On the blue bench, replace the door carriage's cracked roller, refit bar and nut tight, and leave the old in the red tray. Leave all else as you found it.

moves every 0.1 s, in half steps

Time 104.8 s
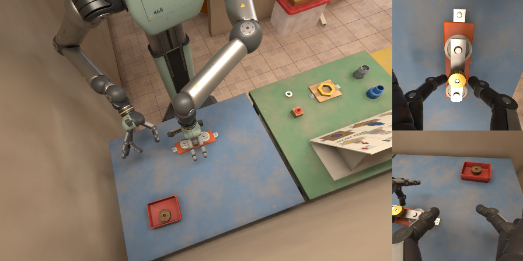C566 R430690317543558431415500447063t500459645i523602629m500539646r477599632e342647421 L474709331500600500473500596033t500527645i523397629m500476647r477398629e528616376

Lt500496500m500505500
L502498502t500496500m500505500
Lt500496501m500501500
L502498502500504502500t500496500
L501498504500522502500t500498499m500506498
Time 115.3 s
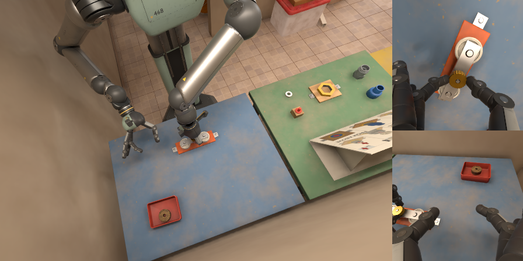C566 R430690317543558431415500447063t500459645i523602629m500539646r477599632e342647421 L475710331500600500553500415025t500523645i523411640m500480646r477419644e523598373

L502498502498612500500e498500498
L502496502500612500500e498502500
L500496502500614500500r500501500e498504500
L500498502498612500500e498504498
L500496502498612500500r500503501e496500497
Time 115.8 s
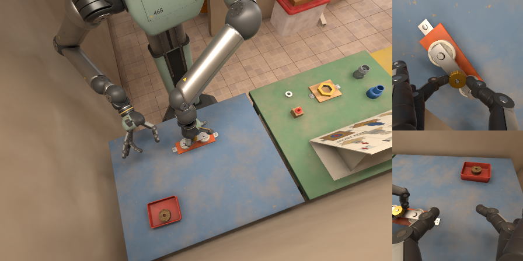C566 R430690317543558431415500447063t500459645i523602629m500539646r477599632e342647421 L475710331500600500452500412025t500522644i523411640m500479646r477419644e524599373

L500496502500610500500r500503501e496502499
L500496502500612500500e496500499
L500496502498612500500e498496500
L500496502498612500500e496498497
L500496502500610500500e496498499
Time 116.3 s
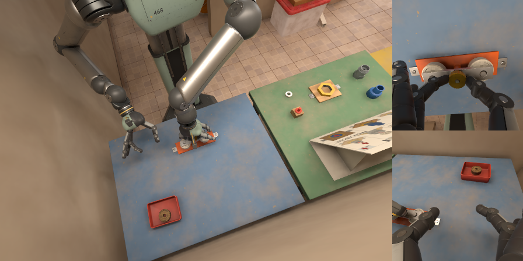C566 R430690317543558431415500447063t500459645i523602629m500539646r477599632e342647421 L475710331500600500400500497025t500522644i523411640m500479646r477422645e523598373

L500496502500594500500e498502500
L500496502500574500500
L500496502500542500500
hold
hold
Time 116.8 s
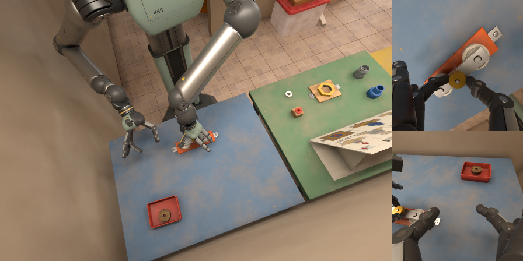C566 R430690317543558431415500447063t500459645i523602629m500539646r477599632e342647421 L475710331501600500414501550025t500522644i523411640m500479646r477422645e522597373

Lt500492498m500514496
Lt500497499m500505499
Lt500501500m500499500
L500496502500494502500
L502498502500476502500t500501500
L504500503500452500500t500501500m500500499
L504500503500422500500t500503500m500498500
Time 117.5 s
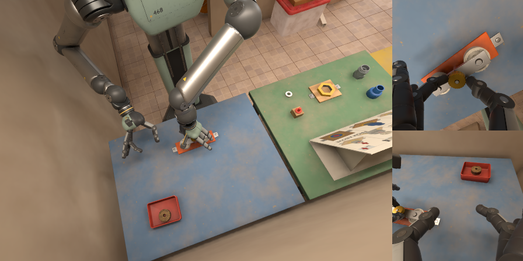C566 R430690317543558431415500447063t500459645i523602629m500539646r477599632e342647421 L474710331500600500406500534029t500523645i523411640m500477647r477422645e524599373

L501498504500400500500t500506500i500495497m500495500r500492496
L501498504500392500500t500506500i500494496m500495500r500484491
L502500502500388500500t500504500i500489491m500497500r500483490
L502500502500386500500i500491493r500484489
L501500504500388500500i500491493
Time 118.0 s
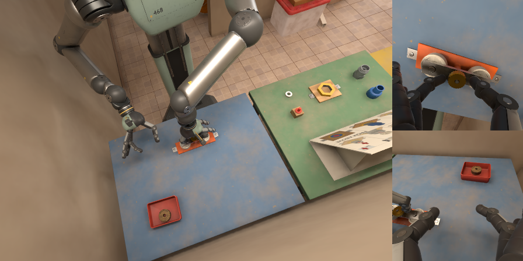C566 R430690317543558431415500447063t500459645i523602629m500539646r477599632e342647421 L474710331500600500421500439039t500529645i523403634m500472647r477406636e527608374

L502500502500388500500r500492494
L502498502498390500500
L501498504498388500500i500498498e500510502
L501498504500388500500e498494500
L500498502500388500500e494496499
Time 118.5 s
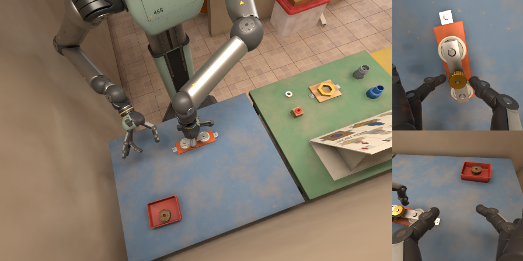C566 R430690317543558431415500447063t500459645i523602629m500539646r477599632e342647421 L475710331500600499514499401039t500529645i523399631m500472647r477397629e528613375

L500498502500388502500i500497497e498502500
L500498502500388502500e498498500
L501498504500390500500e498504502
L501498504500388500500e496502499
L501500504500386500500e498504502
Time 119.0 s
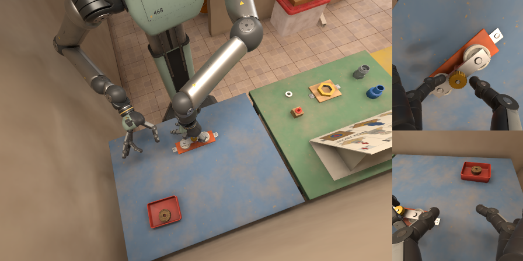C566 R430690317543558431415500447063t500459645i523602629m500539646r477599632e342647421 L475710331500600500593500463039t500529645i523399631m500472647r477398629e528613375

L502498502500388500500e498502502
L500498502500390502500e495496497
L502498502500388502500e498496498
L502498502500388500500e500500502
L501498504500386500500e496500499
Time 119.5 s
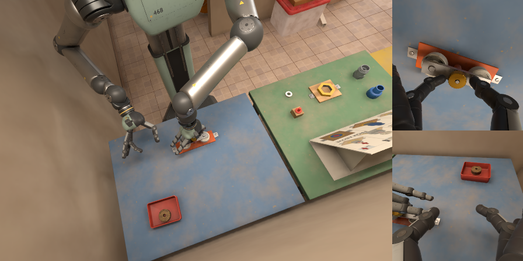C566 R430690317543558431415500447063t500459645i523602629m500539646r477599632e342647421 L475710331500600500584500554039t500529645i523399631m500472647r477398629e528613375

L499498504500388500500e498502502
L500498502500388500500e498500502
L502498502500392500500
L502498502498408500500
L501500504498428500500e501514504
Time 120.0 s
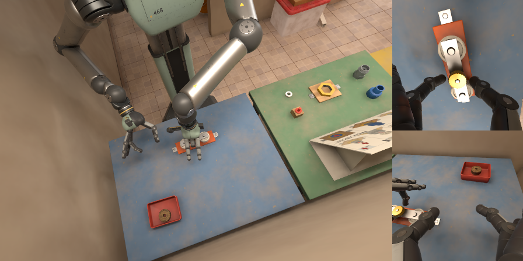C566 R430690317543558431415500447063t500459645i523602629m500539646r477599632e342647421 L474710331500600500498500600039t500529645i523399631m500472647r477398629e528615376

L501498504500458500500
hold
hold
hold
Lt500497500i500498498m500503500
L500498502t500495500m500505500
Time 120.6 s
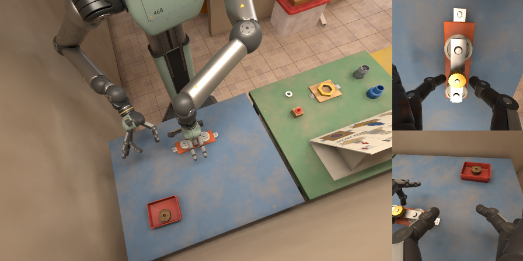C566 R430690317543558431415500447063t500459645i523602629m500539646r477599632e342647421 L474710331500600500472500596039t500529645i523400631m500473647r477398629e528616376

L500498502498502502500
Lt500495500m500505500
L502498502500500500500t500495500m500505500
Lt500495500m500505500
Lt500499500m500501500
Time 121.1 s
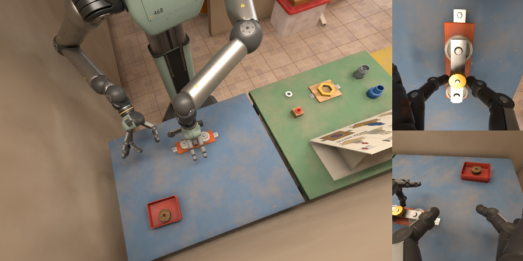C566 R430690317543558431415500447063t500459645i523602629m500539646r477599632e342647421 L474710331500600500473500596028t500523645i523400632m500478647r477398629e528616376

L502498502500504500500t500488496i500499499m500519493r500501501
L502498502500522500500t500476490i500502501m500536482r500504504
L502498502500544500500t500468483i500505504m500546471r500507506
L499498504500572500500i500506505m500544472r500508506
L499498504500596500500t500468483i500505503m500545471r500507505
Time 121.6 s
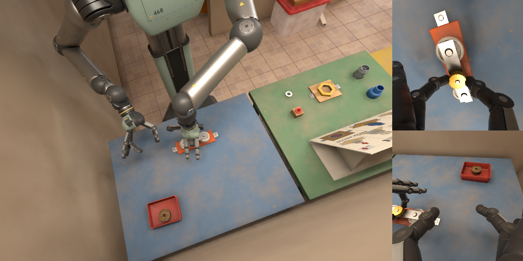C566 R430690317543558431415500447063t500459645i523602629m500539646r477599632e342647421 L474710331500600500514500599023t500521644i523407638m500480646r477405635e528614376

L500496502500604500500i500503502r500506505e491468492
L500496502500608500500t500469484i500502502r500507504
L500496502500608500500i500506503r500507504
L500496502500606500500i500504503r500506504
L500496502500608500500i500501501r500507504e485460493
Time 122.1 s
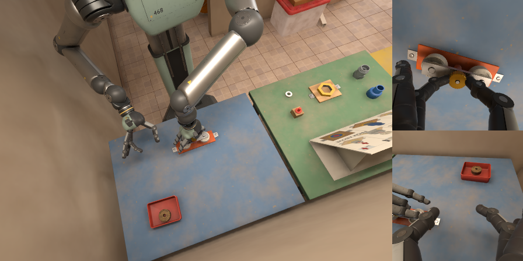C566 R430690317543558431415500447063t500459645i523602629m500539646r477599632e342647421 L475710331500600500591500541023t500521644i523415643m500480646r477414641e526606374

L500496502500606500500
L498494502500608500500r500504502
L498494502500608500500r500503501e486476497
L498496502498606500500e492488498
L498496502498606500500e493496496
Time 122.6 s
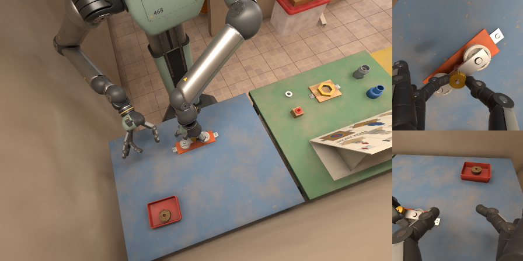C566 R430690317543558431415500447063t500459645i523602629m500539646r477599632e342647421 L475710331500600500589500454023t500521644i523413641m500480646r477420644e524599373

L500494502498606500500r500503501e496498497
L498494502500606498500e494502501
L498496502500606498500e492502500
L498494502498604500500e498500500
L500494502498588500500e500502500
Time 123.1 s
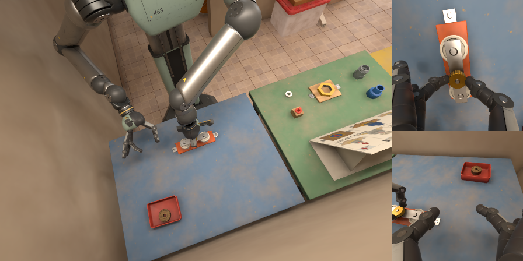C566 R430690317543558431415500447063t500459645i523602629m500539646r477599632e342647421 L475710331500600500510500401023t500521644i523413641m500480646r477422645e523598373

L500496502498574500500
L498496502500558500500e496500501
L500494502500550500500e502510500
L500494502498548500500
L500496502498550502500e500496498
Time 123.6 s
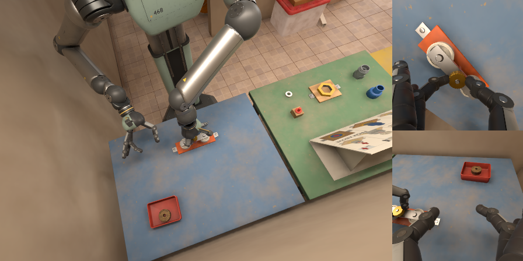C566 R430690317543558431415500447063t500459645i523602629m500539646r477599632e342647422 L475710331501600500450500413023t500521644i523413641m500480646r477423645e523599373

L500496502500548502500e502502500
L500494502500548500500
L500494502498548500500e496498497
L500496502498548500500e504504503
L500494502500548500500
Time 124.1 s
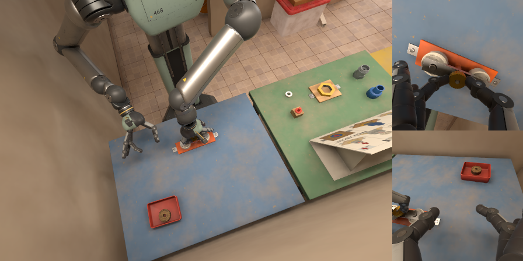C566 R430690317543558431415500447063t500459645i523602629m500539646r477599632e342647421 L475710331501600500417500444023t500521644i523413641m500480646r477423645e523599373

L500494502500546500500e496500499
L500496502498536502500
L502498502500496500500
hold
hold
